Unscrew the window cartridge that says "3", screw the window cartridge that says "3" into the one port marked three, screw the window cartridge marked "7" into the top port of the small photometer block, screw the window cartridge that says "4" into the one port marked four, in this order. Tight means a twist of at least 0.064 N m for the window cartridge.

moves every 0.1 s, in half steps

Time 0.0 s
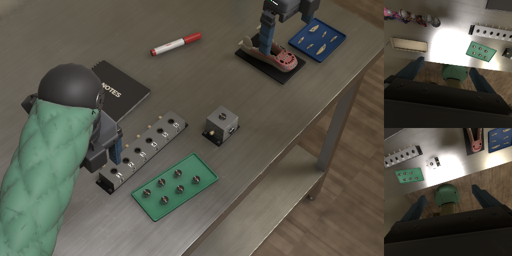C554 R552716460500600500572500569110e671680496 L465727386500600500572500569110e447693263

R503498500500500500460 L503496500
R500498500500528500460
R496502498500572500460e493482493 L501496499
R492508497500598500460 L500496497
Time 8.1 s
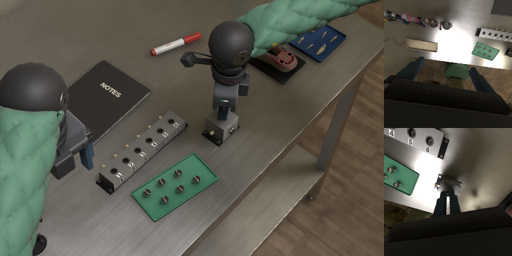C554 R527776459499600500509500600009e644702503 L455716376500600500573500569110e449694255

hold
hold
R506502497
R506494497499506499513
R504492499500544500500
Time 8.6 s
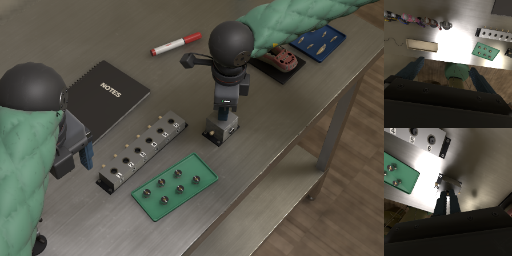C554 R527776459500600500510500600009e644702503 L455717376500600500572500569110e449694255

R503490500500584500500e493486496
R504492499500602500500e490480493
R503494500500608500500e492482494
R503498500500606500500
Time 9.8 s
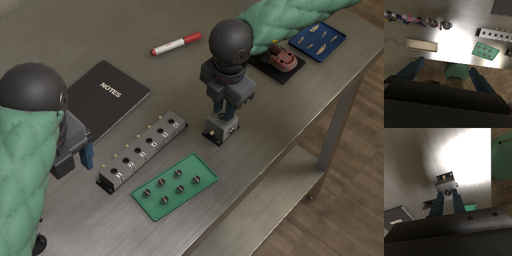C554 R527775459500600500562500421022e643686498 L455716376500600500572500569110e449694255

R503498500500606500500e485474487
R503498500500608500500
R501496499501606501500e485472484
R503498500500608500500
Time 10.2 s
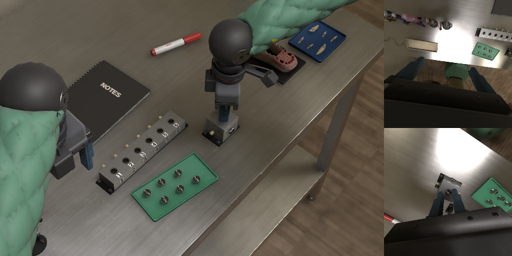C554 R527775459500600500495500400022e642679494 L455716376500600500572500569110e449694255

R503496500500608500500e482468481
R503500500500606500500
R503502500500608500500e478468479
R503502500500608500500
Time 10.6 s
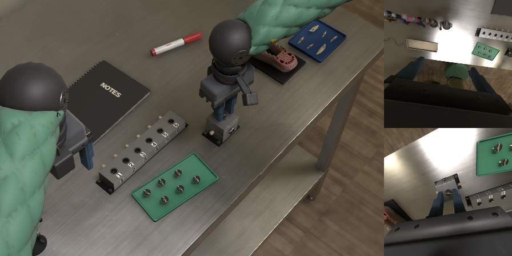C554 R527775459500600500417500444022e640671490 L455716376500600500572500569110e449694255

R501500499500608500500
R503502500500606500500e474464472
R503502500500606500500
R503502500500606500500
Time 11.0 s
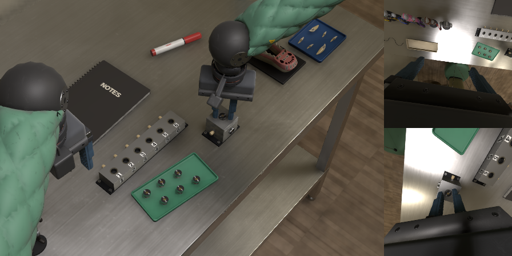C554 R527776459500600500403500523022e637661483 L455716376500600500572500569110e449694255

R503502500500600500478
R503500500500562500500
hold
hold
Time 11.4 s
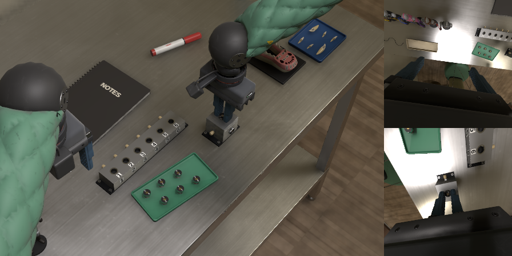C554 R527777459500600500425500566015e634656479 L455716376500600500572500569110e449694255

hold
hold
R503498497500456500500
R503498497500412500500e502546534
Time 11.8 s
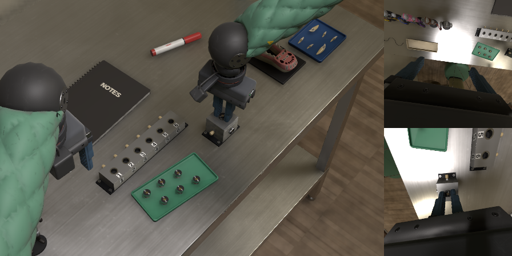C554 R527777459500600500412500547015e635658480 L455716376500600500572500569110e449694255

R503498497500398500500
R503498497500392500500
R503498497499394501500e504556537
R504498499499394501500
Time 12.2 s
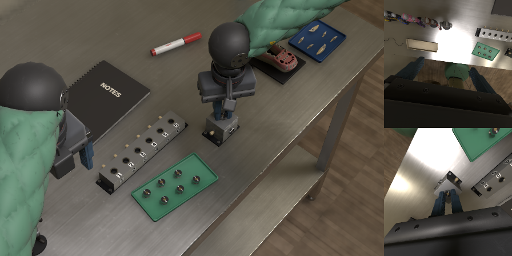C554 R527777459500600500405500470015e638667487 L455716376500600500572500569110e449694255

R506498497500394500500
R506498497499392499500e498550527
R506498497499394499500
R506498497500396500500 L504496499
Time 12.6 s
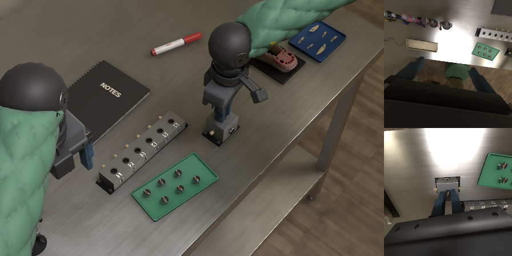C554 R526777459499600501456500410015e641676493 L455716376500600500573500569110e449694255

R507498499499394499500e494544520
R507498499500394497500
R507498499501394499500e494538517
R506498500499396499500
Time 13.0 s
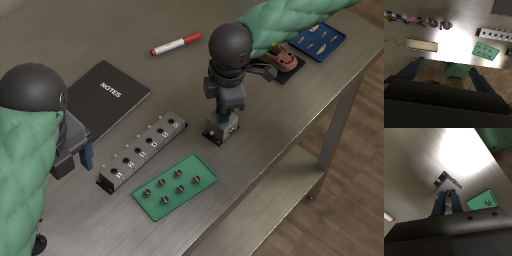C554 R526777459499600501534501406015e642683496 L455716376500600500572500569110e449694254

R506498500499396499500e495538515
R506498500500394500500
R507498502501394499500e493534512
R507498502501396499500
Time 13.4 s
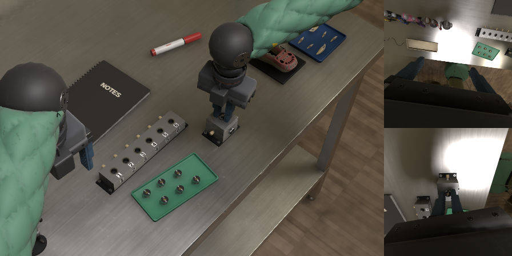C554 R527777459499600500587501450015e643690499 L455716376500600500572500569110e449694254

R504498502501396499500e493530510
R504498502501396499500
R504498502501394499500e491530508
R504498502499396499500
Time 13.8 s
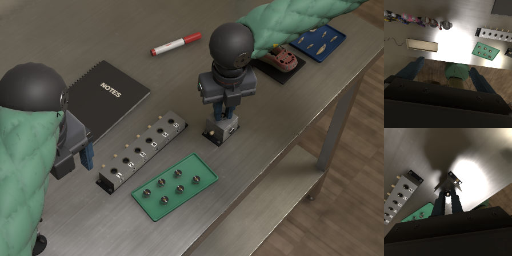C554 R527777459499600500593500536015e644695501 L455716376500600500572500569110e449694255

R504498502500394500500e491530508
R504498502501396499500
R504498502501396499500e489524505
R504498502500394500500 L503498500
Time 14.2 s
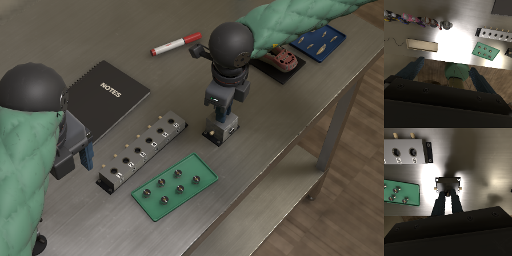C554 R527777459500600500548500588015e644700503 L455716376500600500572500569110e449694254

R503498500500394500500e491524505
R503498500500402500510 L504496502
R503498500500442500507
hold
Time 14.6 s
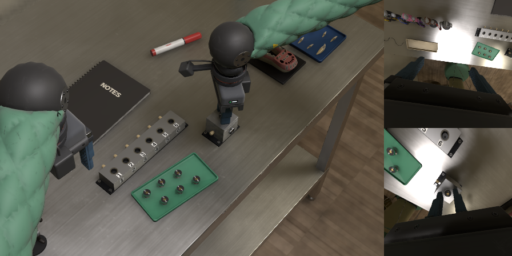C554 R527777459500600500483500599022e644704504 L455716376500600500573500569110e449694255

hold
R501498499501508501500
R503498500501544501500e492494497
R503498500500584500500
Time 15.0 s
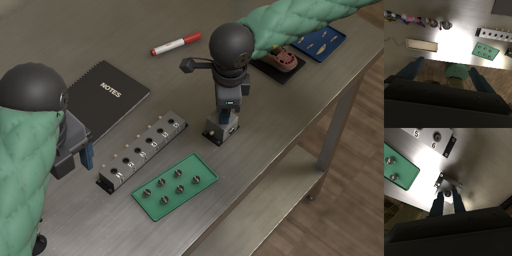C554 R527777459500600500507500600022e644703504 L455717376500600500572500569110e449694254

R503496500500604500500e489484494
R503496500500606500500
R503496500499606501500e492484494
R503496500499608501500
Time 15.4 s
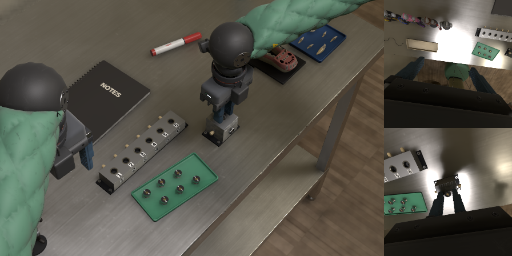C554 R527776459500600500577500563022e644698502 L455716376500600500572500569110e449694255

R503498500500606500500e489484494
R501498499500604500500
R501496499500606500500e488482493
R503498500500608500500
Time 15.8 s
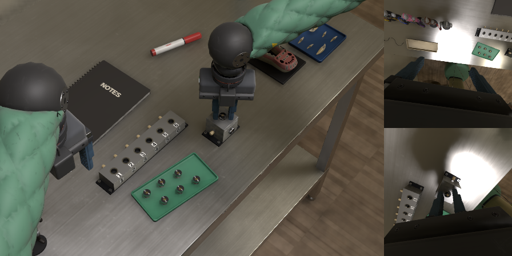C554 R527777459500600500599500487022e643694501 L455717376500600500572500569110e449694255

R503496500501606501500e488478490
R503498500501604501500
R503496500499606501500e488478490
R503496500499608501500
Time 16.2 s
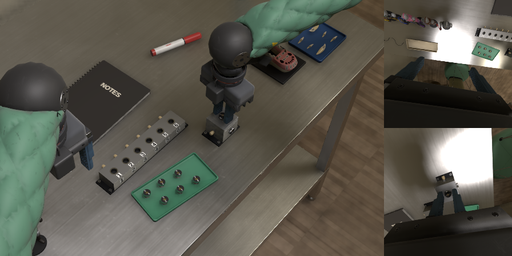C554 R527777459500600500567500425022e643687498 L455716376500600500572500569110e449694255

R503498500500604500500e486478488
R503498500500604500500
R503496500500606500500e484474485
R503496500500606500500
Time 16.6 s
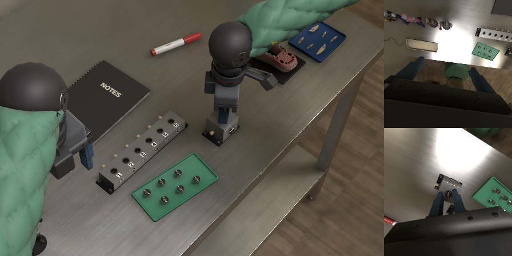C554 R527777459500600500482500402022e642681495 L455716376500600500572500569110e449694255

R503496500500606500500e482472484
R503498500500606500500
R503498500500606500500e481468480
R501498499500608500500
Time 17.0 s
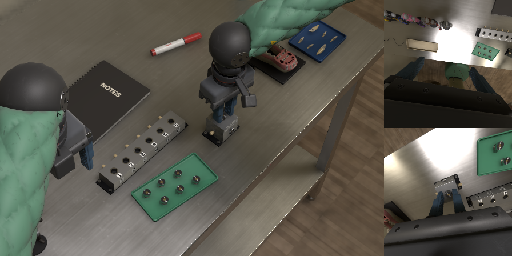C554 R527777459500600500416500446022e640673491 L455717376500600500572500569110e449694255

R501496499501606501500
R504496499500606500500e477466475
R504496502500606500500
R503498500500608500500
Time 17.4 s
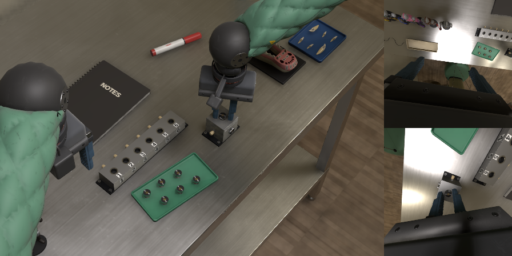C554 R527777459500600500403500524022e637663485 L455716376500600500572500569110e449694255

R503498500500606500500e470462465
R501496499500596500478
R501496499500562500500
hold
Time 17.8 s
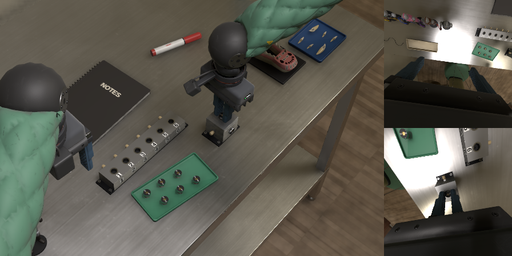C554 R527777459500600500431500572015e634655478 L455717376500600500572500569110e449694255

hold
hold
hold
hold
R506498500500454500500
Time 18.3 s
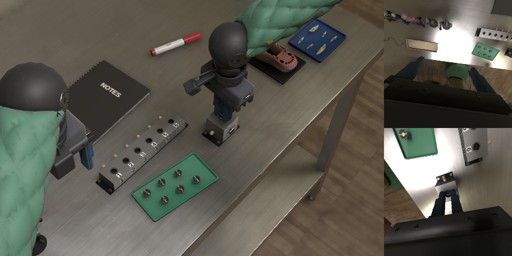C554 R527777459500600500432500573014e634655478 L455716376500600500572500569110e449694255

R506498500500410500500
R506498500500394500500e506556541
R504498499500392500500
R504498499500394500500
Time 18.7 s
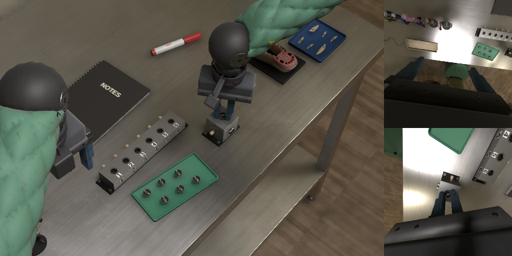C554 R527777459500600500400500509014e637664485 L455716376500600500572500569110e449694255

R504498499500392500500e502554534
R504498499500394500500
R504498499500394500500e499550528
R506498500499394499500
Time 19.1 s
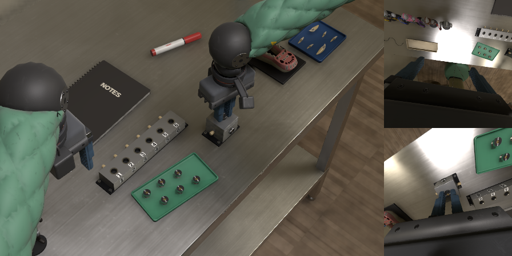C554 R527776459500600501425500434014e640673491 L455716376500600500572500569110e449694255

R504498499499394499500e496546523
R504498499500394500500
R504498499500392500500e497542520
R506498500500392500500
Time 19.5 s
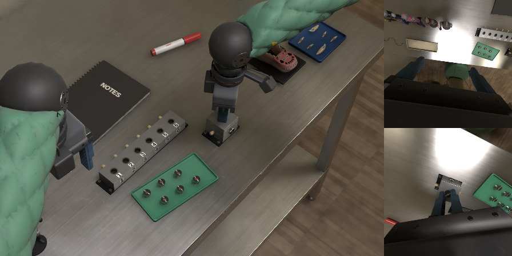C554 R527776459500600500495500400014e642681495 L455716376500600500572500569110e449694255

R506498500500392500500e492540515
R506498500499392499500
R504498499500394500500e491538514
R504498499500394500500
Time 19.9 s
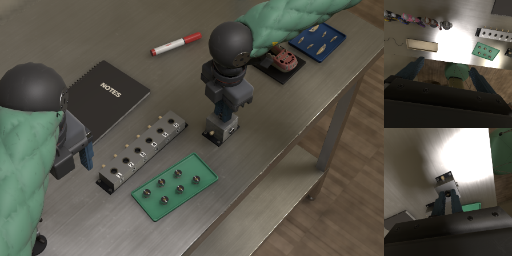C554 R527776459499600500568501427014e643688499 L455716376500600500572500569110e449694254

R504498499500392500500e491536511
R506498500500392500500
R506498500500392500500e493534510
R506498500501394499500
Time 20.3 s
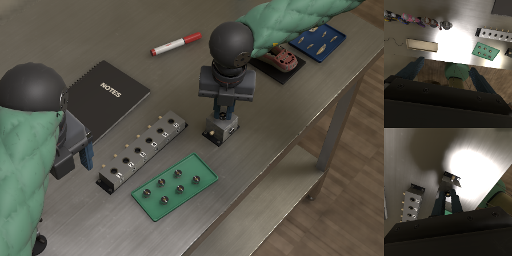C554 R527776459499600500600501500014e644694501 L455717376500600500572500569110e449694254

R504498499501392499500e490532510
R504498499499392499500
R506498500499392499500e493526507
R506498500500394500500
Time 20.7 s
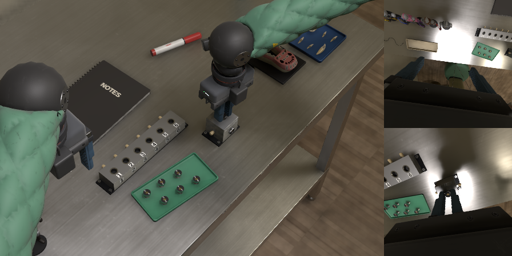C554 R527776459500600500570500572014e644699502 L455717377500600500573500569110e449694255

R506498500500392500500
R506498500499392499500e489528505
R506498500500402497510
R506498500501436499508
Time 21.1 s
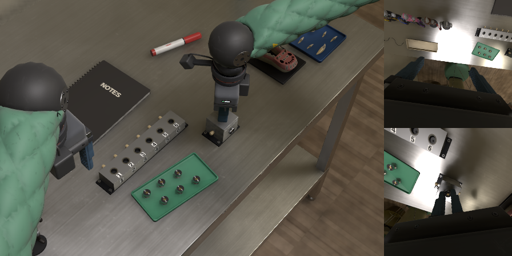C554 R527776459500600500507500600014e644703504 L455716376500600500572500569110e449694255

R506498500500478500500
hold
R501498501500506500500
R500498500500544500500e490496498
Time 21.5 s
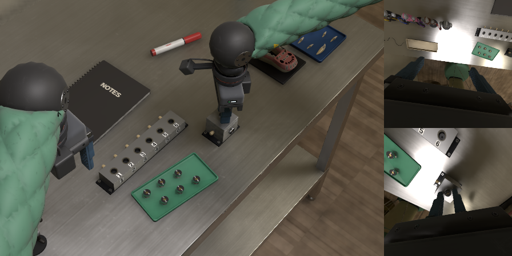C554 R527776459500600500491500600022e644704504 L455716376500600500573500569110e449694255

R501498499500584500500
R503496500500602500500e490488495
R503496500500606500500e492482494
R503496500499606501500
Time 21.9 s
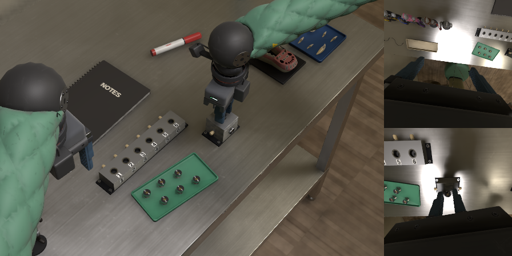C554 R527776459500600500558500581022e644700503 L455717376500600500572500569110e449694255

R503496500499604501500e492484494
R503498500500606500500
R503498500500606500500e488482493
R503498500500604500500
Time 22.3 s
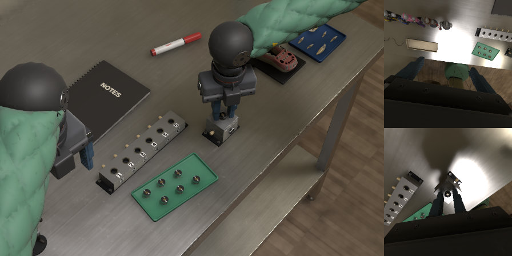C554 R527776459500600500599500514022e643695501 L455716376500600500572500569110e449694255

R503496500500606500500e489482491
R503496500500606500500
R503496500501602501500e489480491
R503498500500606500500
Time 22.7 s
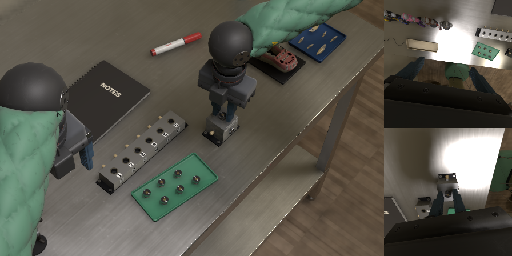C554 R527776459500600500585500447022e643689499 L455717376500600500572500569110e449694255

R503496497500606500500e485478490
R503498500500604500500
R503496500501604501500e485474487
R503498500500606500500
